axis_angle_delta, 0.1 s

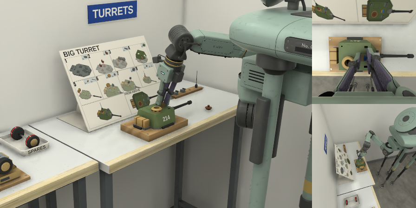R 618 28 99, 31 4 -95, 11 -99 0, 16. Base. Camera -461 989 612, 71 -61 -34, -65 -76 2

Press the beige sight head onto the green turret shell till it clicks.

position: 0.1 0.0 -0.7; rotation: -0.27 0.89 -0.38 0.1; gripper: 0.0
base: 0.0 0.0 0.0
